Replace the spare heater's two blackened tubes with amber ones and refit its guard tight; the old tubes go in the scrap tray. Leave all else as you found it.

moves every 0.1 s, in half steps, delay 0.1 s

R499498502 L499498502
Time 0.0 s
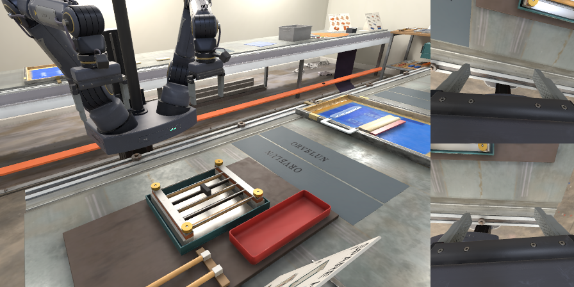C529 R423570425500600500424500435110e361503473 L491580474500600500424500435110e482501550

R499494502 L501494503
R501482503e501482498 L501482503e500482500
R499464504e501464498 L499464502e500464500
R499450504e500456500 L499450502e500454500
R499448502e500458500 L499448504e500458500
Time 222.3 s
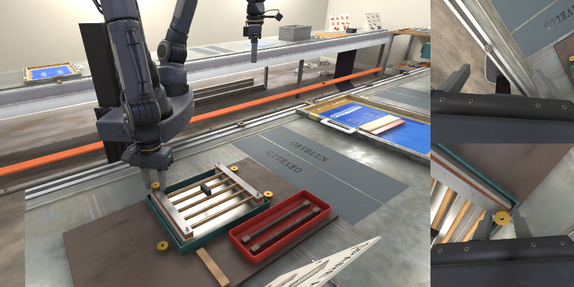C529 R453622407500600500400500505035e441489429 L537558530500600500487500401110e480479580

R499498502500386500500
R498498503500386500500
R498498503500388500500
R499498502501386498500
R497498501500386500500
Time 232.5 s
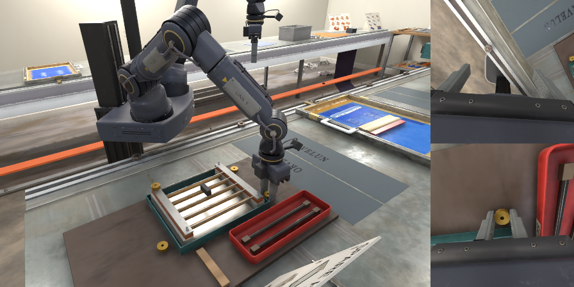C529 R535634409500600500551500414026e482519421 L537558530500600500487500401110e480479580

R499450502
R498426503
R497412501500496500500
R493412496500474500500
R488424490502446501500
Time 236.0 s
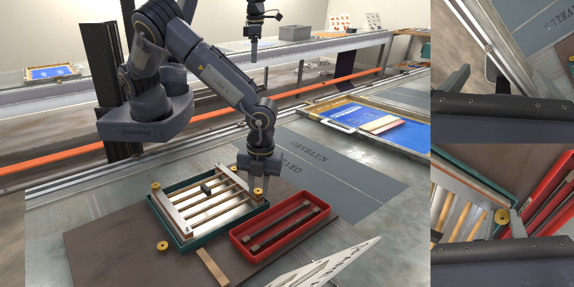C529 R526621397500600500590500457026e468512415 L537558530500600500487500401110e480479580

R499504502500624500500
R499504502500622500500
R499504502500622500500e520496518
R499504502500620500500
R499504502501624498500
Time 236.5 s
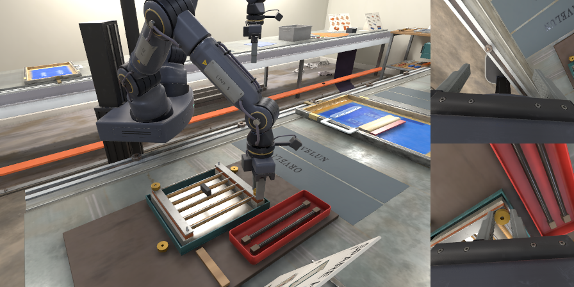C529 R526621397500600500489500401026e474509422 L537558530500600500487500401110e480479580

R499504502501624498500
R499504502501622498500
R499504502501622498500
R499502502501622498500
R499502502501620498500
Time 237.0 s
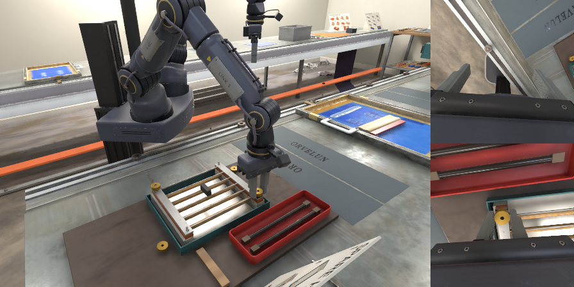C529 R526621397500600500410500456026e479507428 L537558530500600500487500401110e480479580

R499502502501624498500
R499502502501622498500
R499502502501624498500
R499502502501620498500
R499502502500612500510
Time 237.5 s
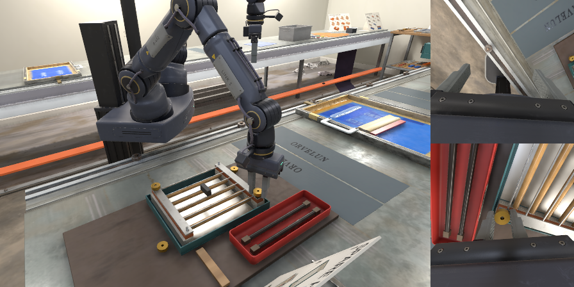C529 R526621397500600500422500562026e486507436 L537558530500600500487500401110e480479580

R499502502500572500509
hold
hold
R499500502498494499500
R499498502498454499500
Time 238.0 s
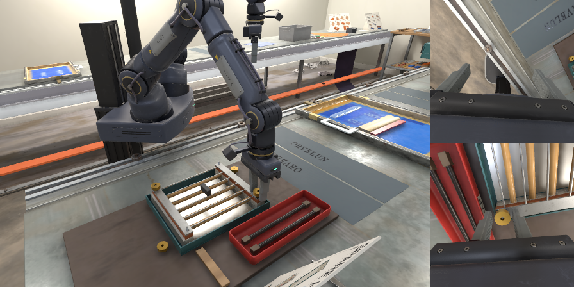C529 R526622397500600500454500589035e490507440 L537558530500600500487500401110e480479580

R499496502500410500500
R497496501500390500500
R499498502500386500500
R499498502500384500500
R499498502500388500500
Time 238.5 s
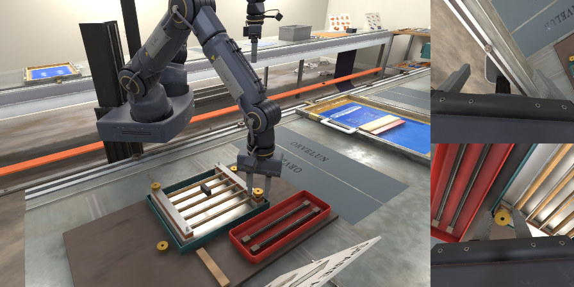C529 R526622397500600500401500511035e484507433 L537558530500600500487500401110e480479580

R498498503500386500500
R499496502500386500500e473504468
R499496502500384500500
R497498501498386499500
R498500503498384499500
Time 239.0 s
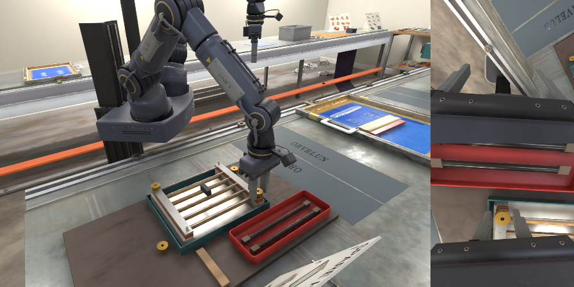C529 R526622397500600500443500418035e477508425 L537558530500600500487500401110e480479580

R498498503500388500500
R498498503500384500500
R499498502500386500500
R499498502500386500500
R497498501500384500500
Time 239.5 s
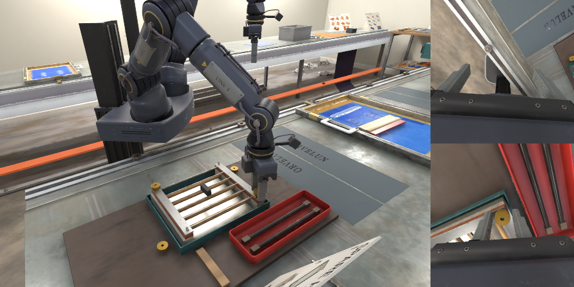C529 R526622397500600500533500406035e472510420 L537558530500600500487500401110e480479580

R497498501498384499500
R498496503498384499500
R498496503498386499500
R499498502500388500500
R499498502500386500500
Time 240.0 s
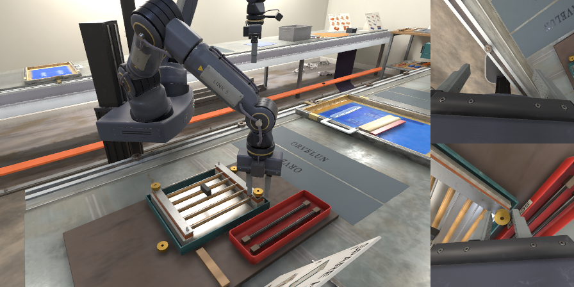C529 R526621397500600500600500495035e466514414 L537558530500600500487500401110e480479580

R499498502498394499465
R498498503498432499500
R498498503500474500500
R499498502
hold
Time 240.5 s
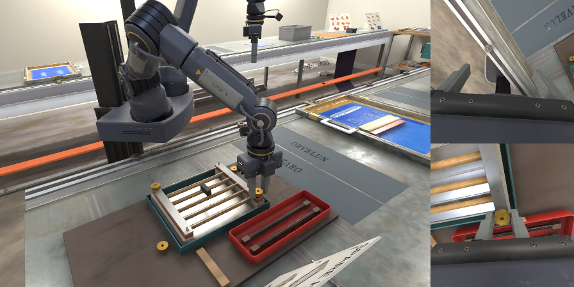C529 R526621397500600500589500546027e464515412 L537558530500600500487500401110e480479580

hold
R499498502500510500500
R499498502500550500500e505498503
R499498502500594500500
R499498502500616500500
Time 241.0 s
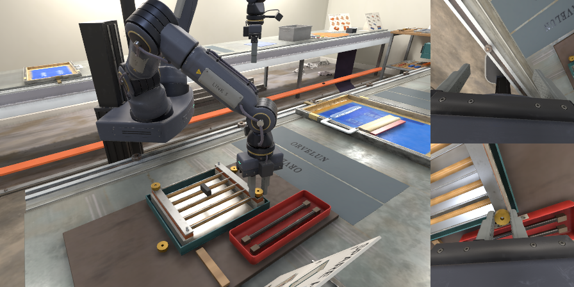C529 R526621397500600500599500511026e465514413 L537558530500600500487500401110e480479580

R499498502500620500500
R499498502500620500500
R499498502500620500500
R499498502500622500500
R499498502500622500500
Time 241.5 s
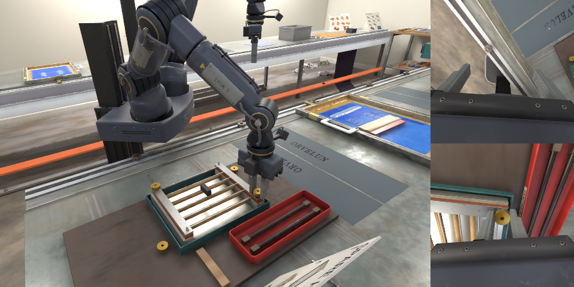C529 R526621397500600500562500421026e470511417 L537558530500600500487500401110e480479580

R499498502500618500500
R499498502500618500500
R499498502501618498500
R499498502501618498500
R499498502501622498500e519498519
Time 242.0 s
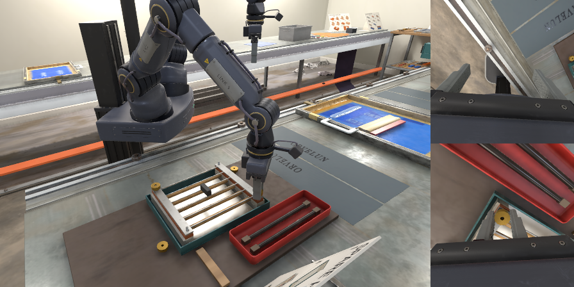C529 R526622397500600500448500415026e477507425 L537558530500600500487500401110e480479580

R499498502503622499500
R499498502501620498500
R499498502501620498500
R499498502500620500500
R499498502500618500500
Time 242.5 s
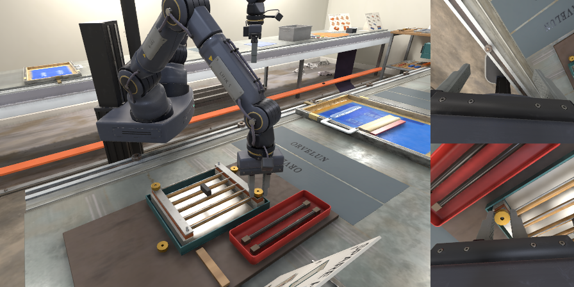C529 R526622397500600500401500511026e483507432 L537558530500600500487500401110e480479580

R499498502500620500500
R499498502500620500500
R499498502500618500500
R499498502500614500510
R499498502500568500509
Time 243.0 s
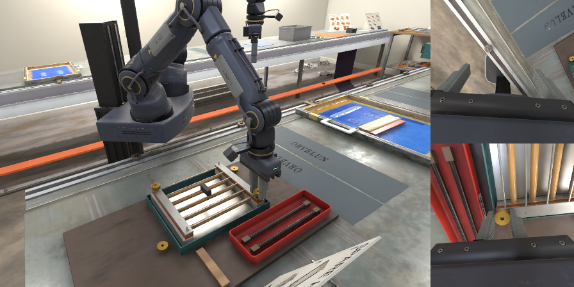C529 R525622397500600500455500590026e489507439 L537558530500600500487500401110e480479580

R499498502500526500500
hold
R499498502
hold
hold
hold
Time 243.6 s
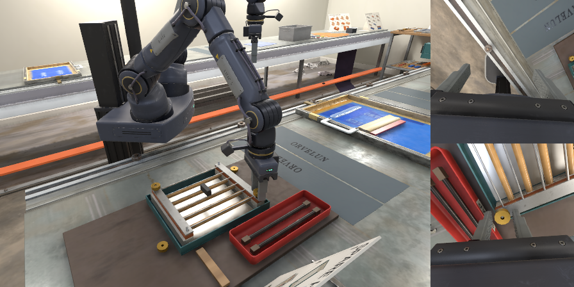C529 R526622397500600500475500597035e491508441 L537558530500600500487500401110e480479580

R499498502500452500500
R499498502500406500500
R497498501498390499500
R497498501498386499500
R498498503500386500500
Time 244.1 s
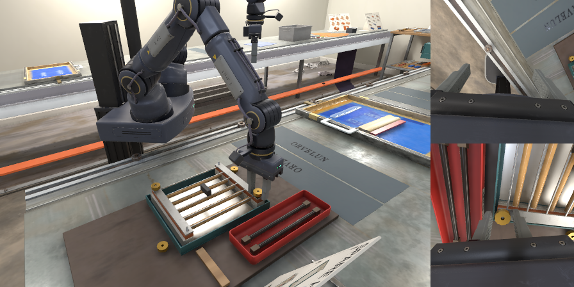C529 R526622397500600500421500561035e487507437 L537558530500600500487500401110e480479580

R499496502500386500500
R499498502500386500500
R499498502500386500500
R499498502500386500500
R498498503500388500500e475506469
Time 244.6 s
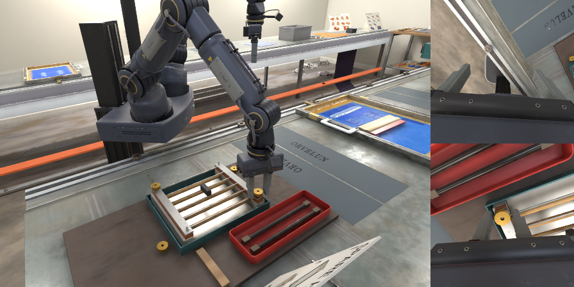C529 R526622397500600500408500461035e481507430 L537558530500600500487500401110e480479580

R498498503500386500500
R499498502500388500500
R499498502498386499500
R499498502498386499500
R498498503500388500500
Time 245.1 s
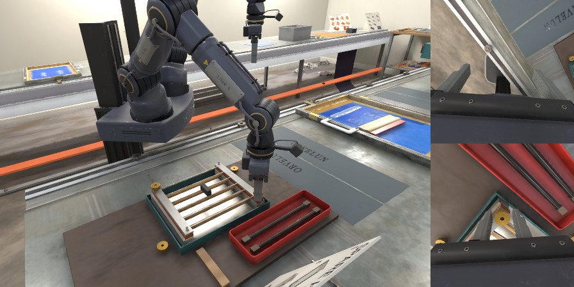C529 R526622397500600500490500400035e475509423 L537558530500600500487500401110e480479580

R498498503500386500500
R497498501500384500500
R499498502498386499500
R499498502498388499500
R498498503500388500500
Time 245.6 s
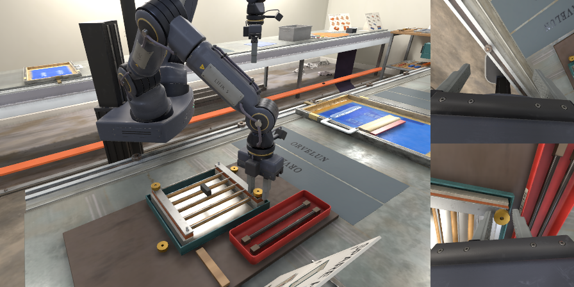C529 R526622397500600500587500451035e468512416 L537558530500600500487500401110e480479580

R499498502500384500500
R499498502498384499500
R499498502498386499500
R496498502500394500465
R496498502500434500500e488516485
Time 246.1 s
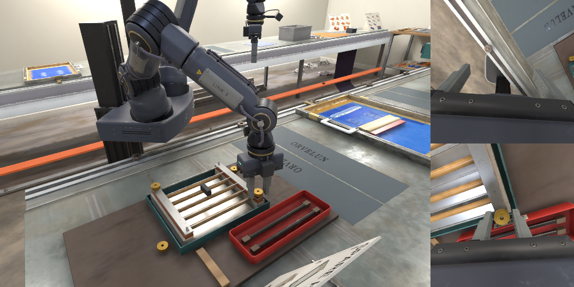C529 R526622397500600500590500543035e465515412 L537558530500600500487500401110e480479580

R499498502
R499498502500496500500
hold
hold
R499496502500510500500
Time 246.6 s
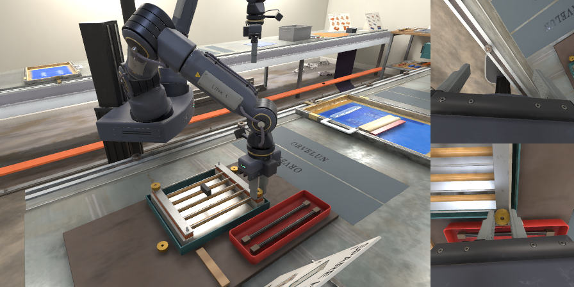C529 R526622397500600500580500560024e463517410 L537558530500600500487500401110e480479580

R499496502500550500500
R499498502500594500500
R499498502500616500500
R499498502500622500500
R499498502500622500500
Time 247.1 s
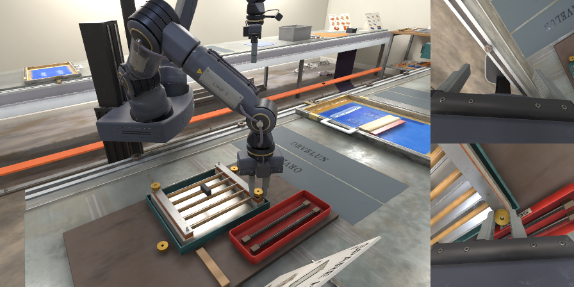C529 R526622397500600500599500485024e467514414 L537558530500600500487500401110e480479580

R499498502500622500500
R499498502500620500500
R499498502500620500500
R499498502500620500500
R499498502500622500500
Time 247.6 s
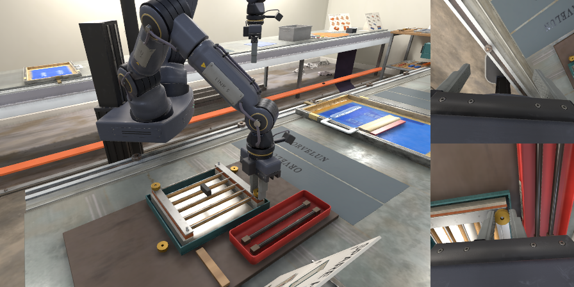C529 R526622397500600500528500404024e473510420 L537558530500600500487500401110e480479580

R499498502500618500500e517494518
R499498502501622498500
R499498502501622498500
R499498502501620498500
R499498502501618498500
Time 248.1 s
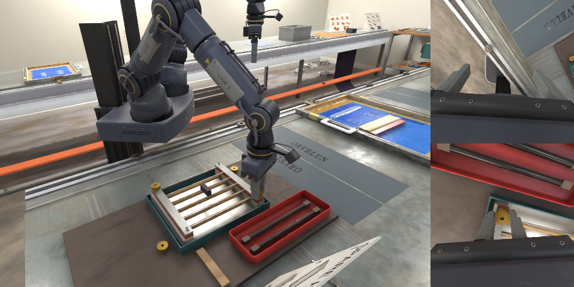C529 R526622397500600500426500433024e478507426 L537558530500600500487500401110e480479580

R499498502501618498500
R499498502501620498500
R499498502501620498500
R499498502501620498500
R499498502501618498500
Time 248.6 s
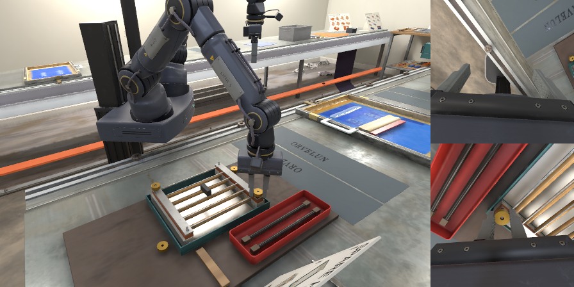C529 R526622397500600500407500537024e485507434 L537558530500600500487500401110e480479580

R499498502500618500500
R499498502500612500511
R499496502500572500500
hold
hold
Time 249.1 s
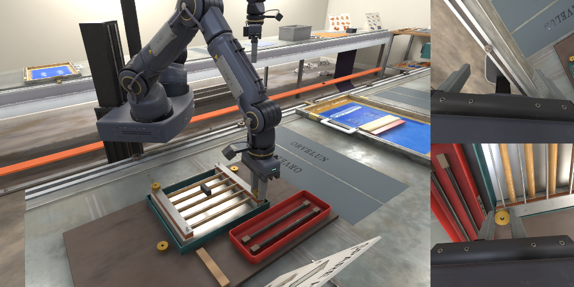C529 R526622397500600500459500591033e490507440 L537558530500600500487500401110e480479580

hold
hold
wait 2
R499500502500452500500
R499500502500406500500
R497498501498388499500
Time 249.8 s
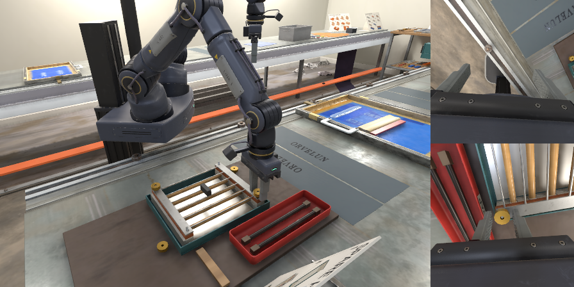C529 R526622397500600500446500584035e489507439 L537558530500600500487500401110e480479580

R497496501498388499500
R497496501500386500500
R499498502500386500500
R498500503500384500500e474506466
R498498503500388500500
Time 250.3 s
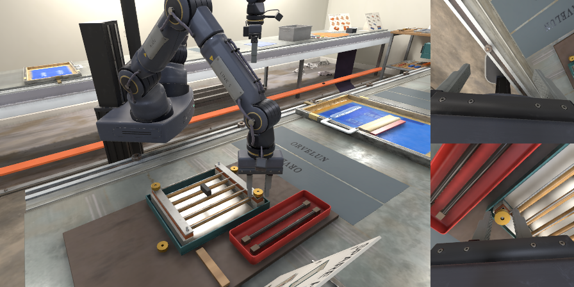C529 R526622397500600500401500483035e481507429 L537558530500600500487500401110e480479580

R499496502500386500500
R499498502498386499500
R499498502498386499500
R496498502500386500500
R496498502499384502500
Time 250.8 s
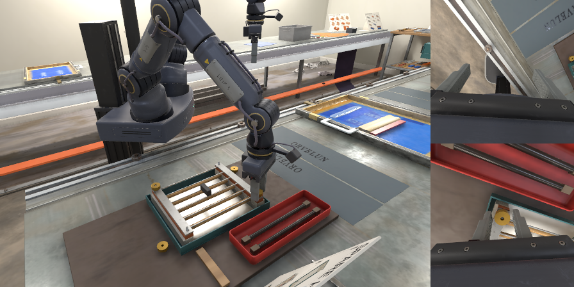C529 R526622397501600500467500406035e475509423 L537558530500600500487500401110e480479580

R499498502500386500500
R501498503500384500500
R499498502498384499500
R498498503498384499500
R496498502500388500500
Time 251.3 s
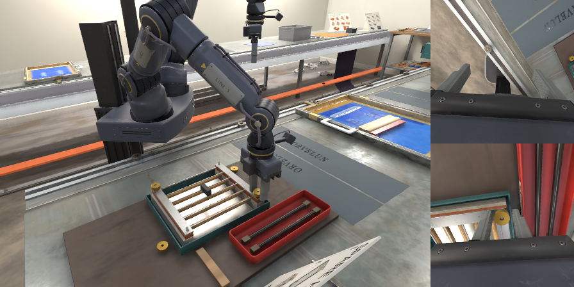C529 R526622397500600500559500420035e470511418 L537558530500600500487500401110e480479580

R499498502500386500500
R499498502498388499500
R499498502498386499500
R499498502500394500465e483520479
R499498502500430500500
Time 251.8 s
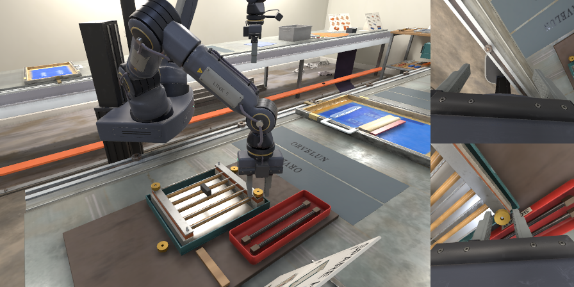C529 R526622397500600500599500512035e466514413 L537558530500600500487500401110e480479580

hold
hold
hold
hold
R499498502500508500500
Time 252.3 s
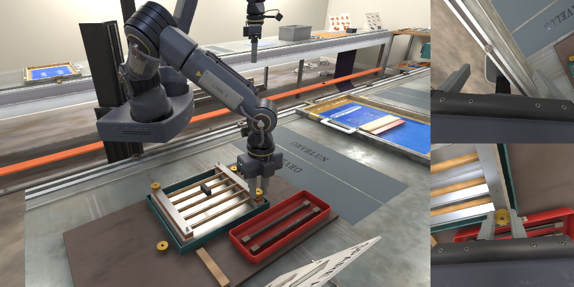C529 R526622397500600500591500542024e464516411 L537558530500600500487500401110e480479580

R499498502500550500500
R499498502500594500500
R499498502500616500500
R499498502500620500500
R499498502500620500500
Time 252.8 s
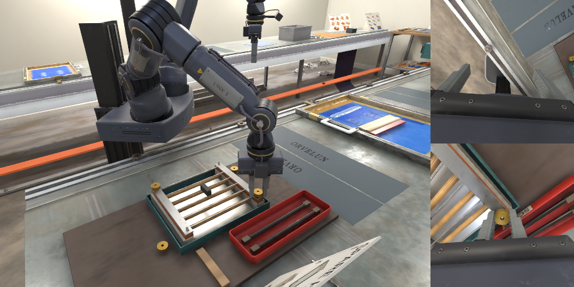C529 R526622397500600500597500474024e468513415 L537558530500600500487500401110e480479580

R499498502500620500500
R499498502500620500500
R499498502500620500500
R499498502500622500500e517492518
R499498502500620500500
